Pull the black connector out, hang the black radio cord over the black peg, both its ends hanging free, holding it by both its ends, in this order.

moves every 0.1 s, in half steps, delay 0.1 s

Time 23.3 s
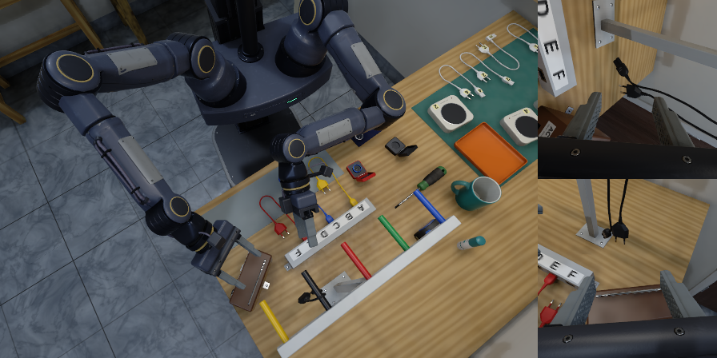C569 R482686266566563459457486411070e400620348 L517692284521554419530417452055e569681370

hold
hold
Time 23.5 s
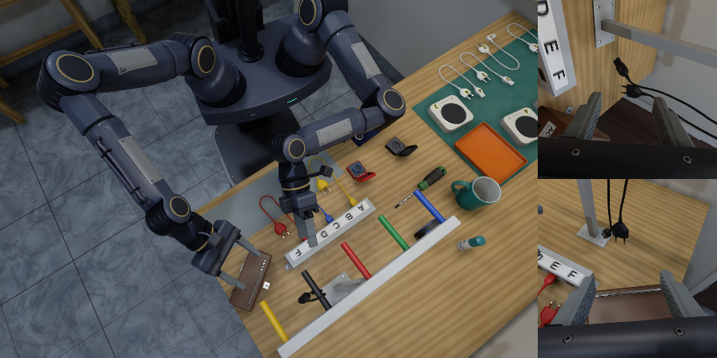C569 R482686266566563459457486411070e400620348 L517692284521554419530417452055e569681370

hold
hold
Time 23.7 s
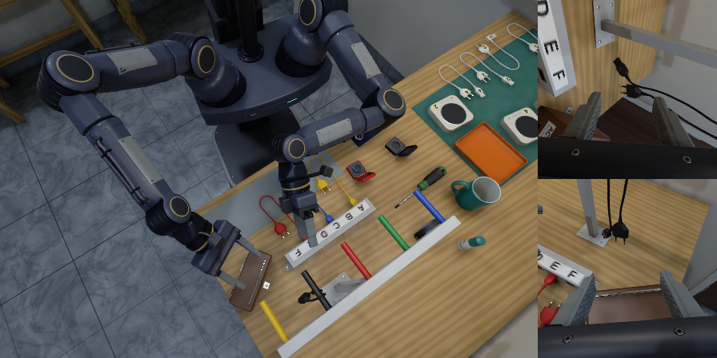C569 R482686266566563459457486411070e400620348 L517692284521554419530417452055e569680370

hold
